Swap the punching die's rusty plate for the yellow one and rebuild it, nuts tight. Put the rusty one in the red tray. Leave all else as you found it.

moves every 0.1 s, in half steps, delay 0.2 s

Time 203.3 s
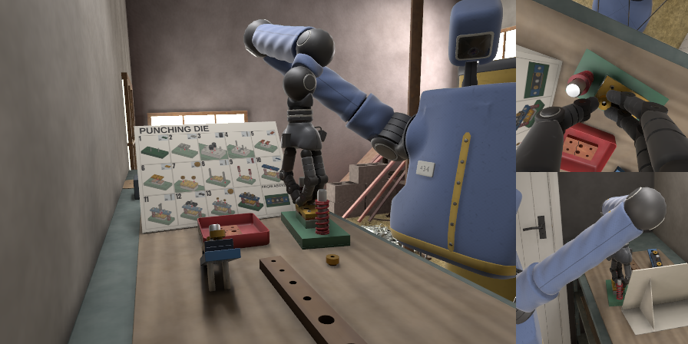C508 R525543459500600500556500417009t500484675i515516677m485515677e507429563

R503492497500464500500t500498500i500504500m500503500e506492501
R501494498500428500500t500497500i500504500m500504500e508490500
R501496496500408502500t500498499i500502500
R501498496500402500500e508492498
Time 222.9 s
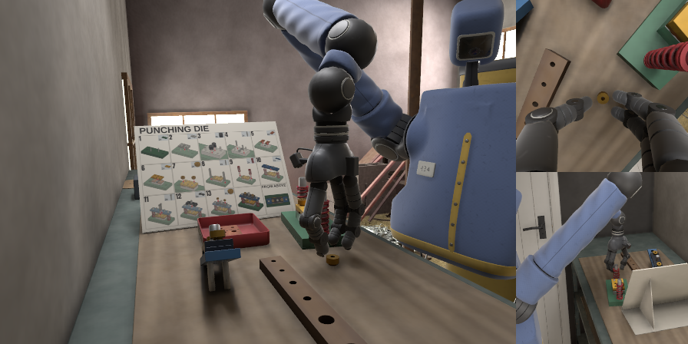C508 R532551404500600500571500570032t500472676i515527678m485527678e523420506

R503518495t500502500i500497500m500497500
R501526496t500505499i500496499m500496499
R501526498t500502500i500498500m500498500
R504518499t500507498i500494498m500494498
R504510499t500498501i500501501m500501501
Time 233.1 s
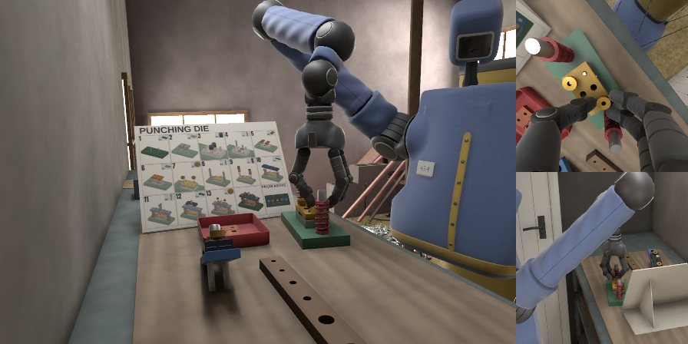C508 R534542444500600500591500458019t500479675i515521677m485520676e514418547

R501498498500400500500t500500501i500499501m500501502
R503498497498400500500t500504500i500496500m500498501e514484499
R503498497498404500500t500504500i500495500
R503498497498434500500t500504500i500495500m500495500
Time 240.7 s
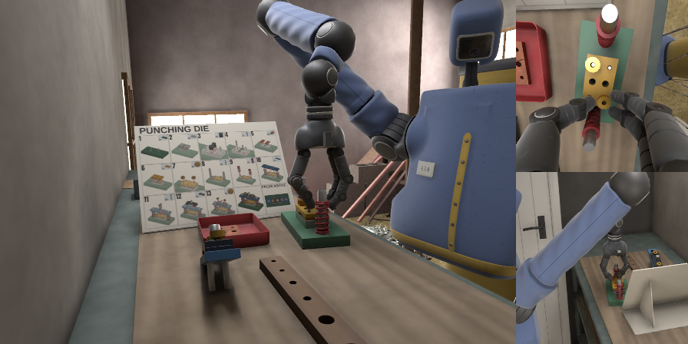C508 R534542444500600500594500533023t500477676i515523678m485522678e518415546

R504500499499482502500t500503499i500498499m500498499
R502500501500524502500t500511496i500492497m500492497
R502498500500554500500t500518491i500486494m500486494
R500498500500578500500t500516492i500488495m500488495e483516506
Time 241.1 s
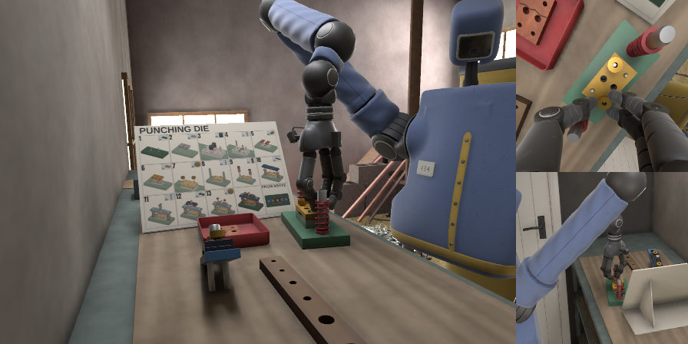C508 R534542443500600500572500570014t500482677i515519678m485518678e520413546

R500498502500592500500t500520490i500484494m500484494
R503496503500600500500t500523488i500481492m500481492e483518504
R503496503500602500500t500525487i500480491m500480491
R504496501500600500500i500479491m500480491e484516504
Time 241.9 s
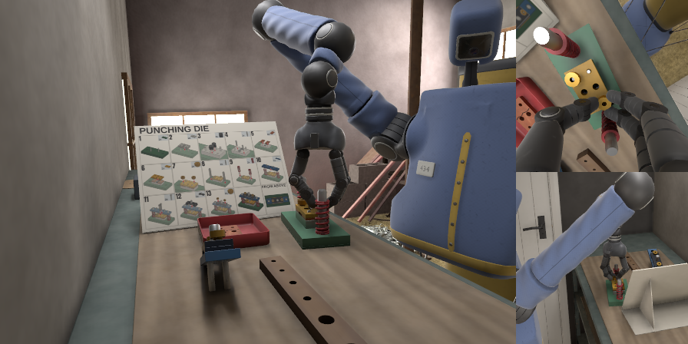C508 R534542445500600500589500455009t500484675i515516677m485515677e514419547

Rt500520490i500484494m500485494
Rt500520491i500485494
Rt500521490i500484494
R504496499500506500500t500511496i500492497m500492497
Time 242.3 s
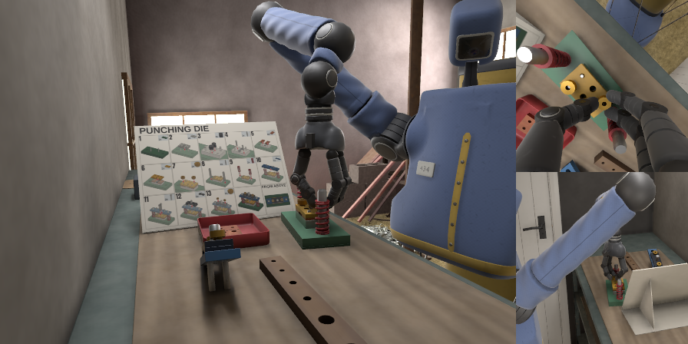C508 R534542445500600500581500442009t500484675i515516677m485515677e514420547

R504496499500516500500t500500499i500499500m500500499
R504496499500518500500t500499500i500502500m500501500
R504494499t500498500i500503500m500503500
R502494500500480500500t500497500i500504500m500504500
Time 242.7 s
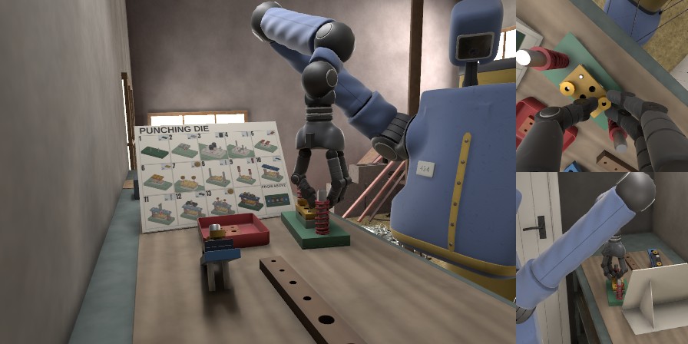C508 R534542445500600500578500437011t500483676i515517677m485516677e513420547

R501496498500442500500e508490500
R501498498500414500500t500498499
R503498497500404502500t500498500i500502500m500503500e514484497
R503498495500400502500t500497501m500503501
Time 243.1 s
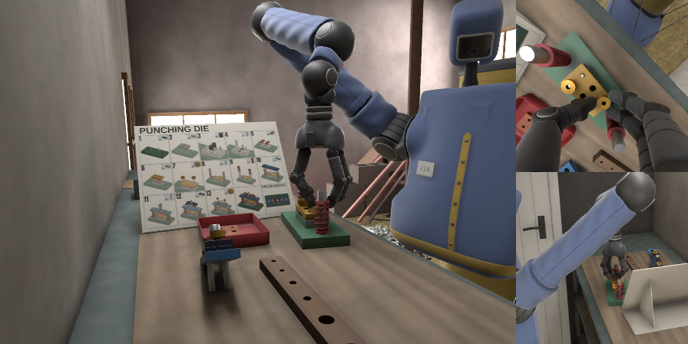C508 R534542445500600500586500449018t500479676i515520677m485519677e514419547

R503496495500398500500i500502500e516484498
R503498497500400500500t500503501i500497501m500497501
R503498497498402500500e515486501
R503500497498414500500t500505500m500495500
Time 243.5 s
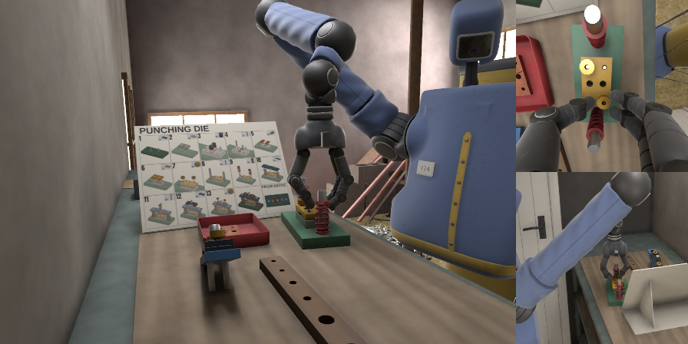C508 R534542444500600500598500519023t500476676i515522677m485522678e517415546

R503500497500450500500t500505500i500495500m500495500
R502500500500490500500t500504498i500496498m500497499
R502500500500530500500t500514494i500487495m500489496
R502500501500560500500t500523488i500480491m500482492e488512503
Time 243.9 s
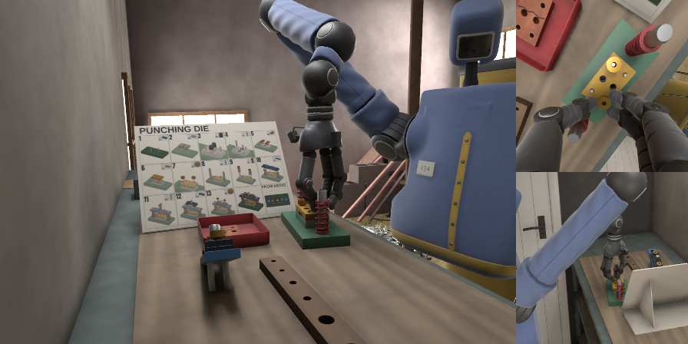C508 R534542443500600500572500569015t500481677i515520679m485518678e520413546

R500498502500582500500t500524488m500482492
R502498501500594502500t500524488i500480492m500482492e484516504
R502496501500600500500t500525488m500481492
R503496503502600500500i500480492e484516504
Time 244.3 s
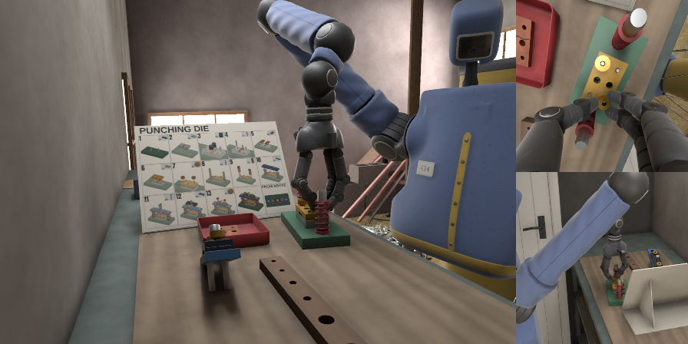C508 R534542444500600500592500539010t500484675i515517677m485515677e518415546

R503496503502598500500
R504496501500594500500t500521490i500483493m500484494e486514501
R504496501500574500500t500509496i500493497m500493497
R504496501500548500500t500499500i500501500m500501500
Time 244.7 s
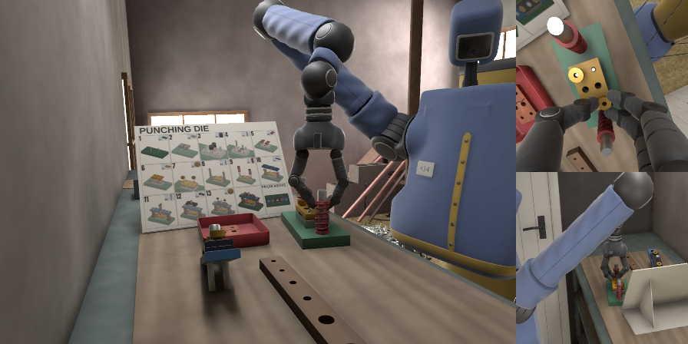C508 R533542444500600500595500468009t500484675i515517677m485515677e515418547

R504496499500524500500t500498500i500502500m500502500
R504494499500506500500t500498500i500503500m500503500
R503494497500470500500t500497500i500504500m500503500
R501496498500434502500m500503500e512488497
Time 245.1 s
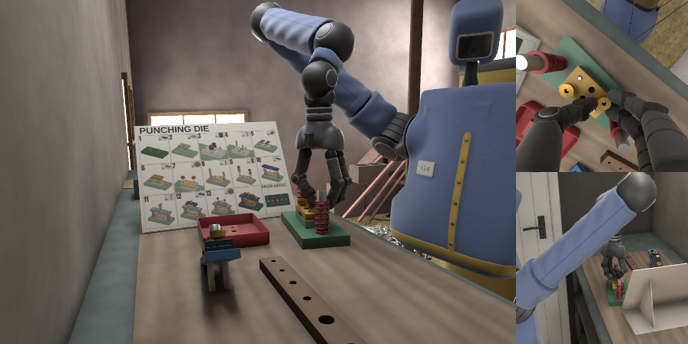C508 R534542445500600500575500434014t500481676i515518678m485517677e513420547

R501498498500412502500
R503498497500402500500t500498500m500502500e516486498
R503498495500400500500t500498500i500501500m500503500
R501496498500400502500t500497500i500501500e516484498
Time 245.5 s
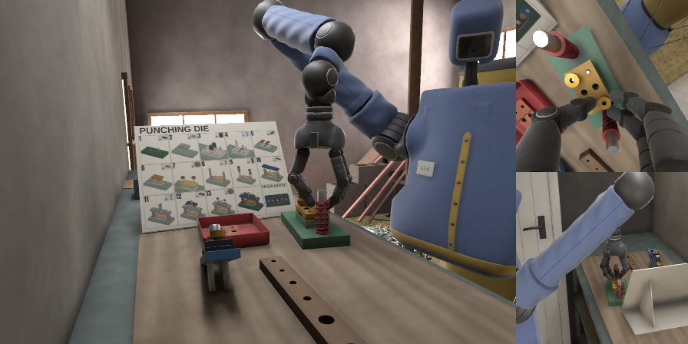C508 R534542444500600500595500468020t500479676i515522678m485520677e515418547

R503498497500400500500t500503501i500496501m500497501
R505498497500400500500t500503501m500497501e514486499
R503500497498420500500i500495500m500496500
R503500497498458500500t500505500i500494500m500495500
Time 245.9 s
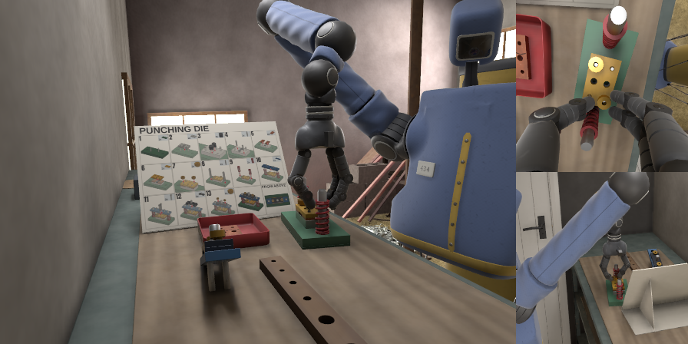C508 R534542444500600500592500540023t500477676i515522678m485522678e518415546

R502502500500500500500t500506498i500494498m500495499
R500500500500536500500t500515494i500487495m500489496e494506499
R500500500500564500500t500522489i500481491m500483492
R502498501500586500500m500483492
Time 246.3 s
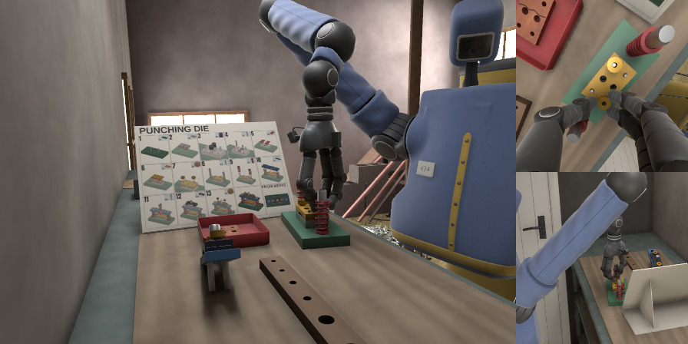C508 R534542444500600500573500568014t500481677i515519679m485518678e520414546

R502498501500596500500t500522490i500481492m500483493e483518504
R502496501502600500500t500523489i500480492m500483493
R502496501502600500500t500524489i500479492m500482493e484516502
R504496501500598500500
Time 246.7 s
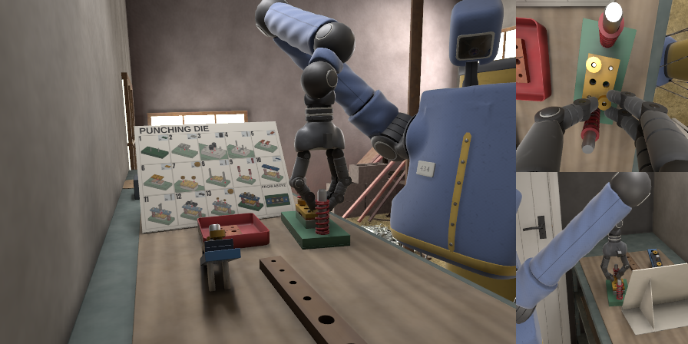C508 R534543444500600499598500518010t500483675i515517677m485515677e517416547

R505496503500592502500t500518492i500484494m500487495e486516503
R504496501500568500500t500506497i500495498m500496498
R504496501500540500500t500499500i500501500m500501500
R504494499500520500500t500498500i500502500m500502500
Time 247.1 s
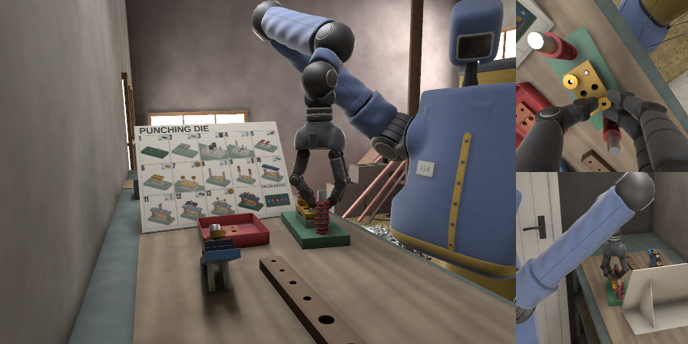C508 R534542445500600500586500450010t500483676i515517678m485515677e514419547

R504494499500500500500t500498500i500503500m500503500
R503494497500464500500t500497499i500504499m500503499e508490500
R501496498500430500500m500503499
R501496498500408502500e512486497
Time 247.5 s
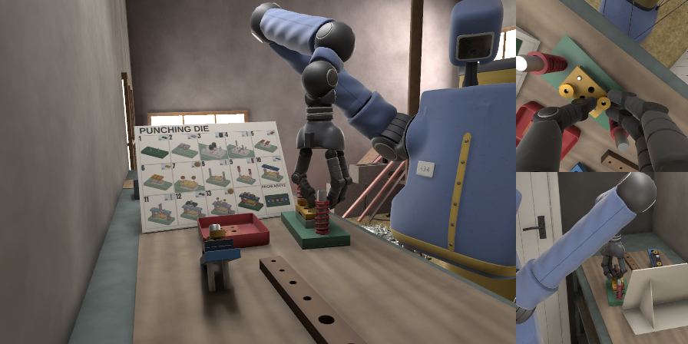C508 R534542445500600500576500435016t500480676i515519678m485518677e513420547

R501498498500400500500t500498501m500503501e514486497
R503498495500400500500t500498501i500501501m500503501
R503498495500400500500e514488499
R503498497500400500500t500504501i500496501m500497501
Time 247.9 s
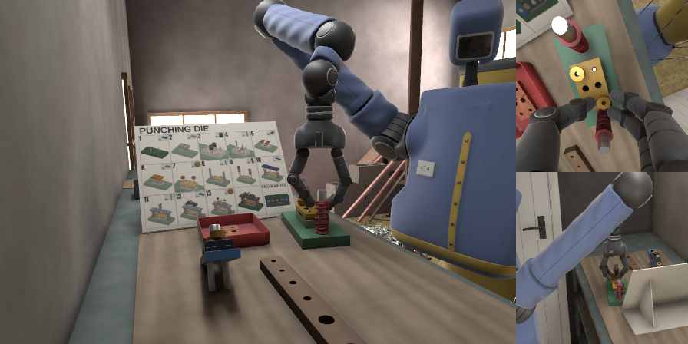C508 R534542444500600500599500490021t500478675i515522677m485521677e516417547

R503498497499402502500i500495500m500497501e514486499
R503500497499426502500t500505500i500494499m500496500
R504502499500466500500t500505500i500494500m500495500
R502502500500508500500t500504499i500497499m500498499
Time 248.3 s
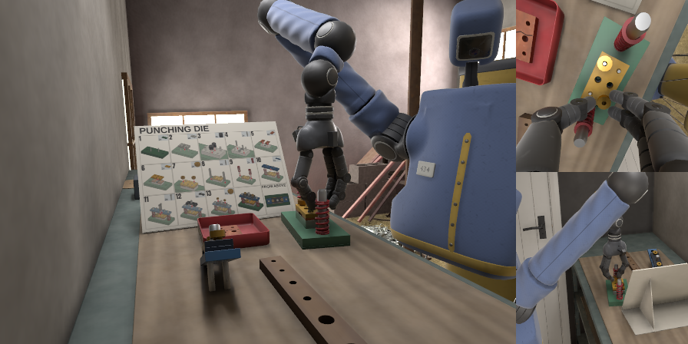C508 R534542444500600500581500558019t500479677i515520678m485521678e519414546

R500500500500542500500t500512495i500491497m500492497e491508504
R500500502500570500500t500519491i500485493m500486494
R502498501500590500500t500521490i500483493m500484494e483518504
R502498501500598500500t500521490i500483493m500485494
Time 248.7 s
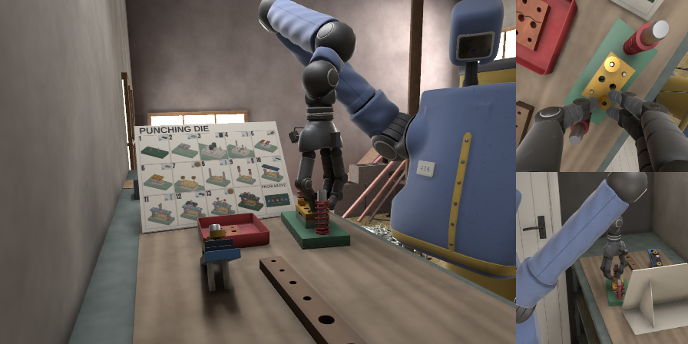C508 R534542444500600500580500560013t500482677i515518678m485518678e519414546

R502498501500600500500t500522489i500482493m500484494e483518504
R504496501500600500500
R504496501500598500500m500485494e484516504
R504496501502584500500
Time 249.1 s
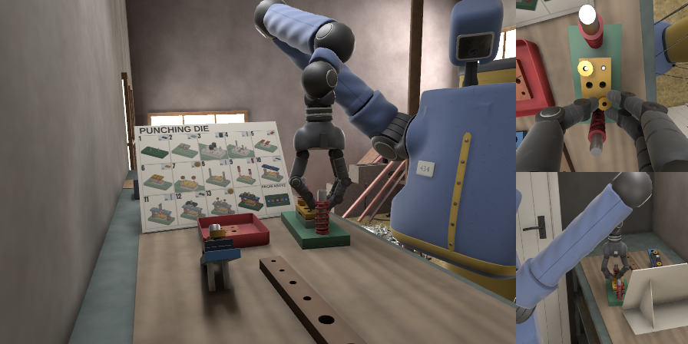C508 R533542444500600500600500496009t500484675i515517677m485515677e516417547

R504496499500548500500
R504498499500516500500
Rt500521490i500484493m500486494
R503496497
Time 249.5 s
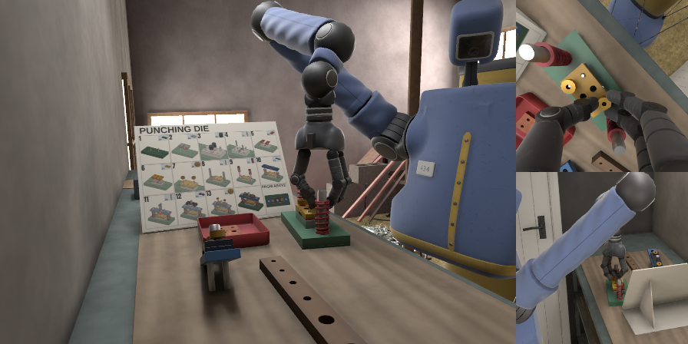C508 R534542445500600500582500443009t500484676i515516677m485515677e513420547

R503496497500502500500t500514494i500489496m500491497
R504496499500512500500t500503499i500497499m500498499
R504496499500520500500t500499500i500501500m500501500
R504494499t500498500i500502500m500502500
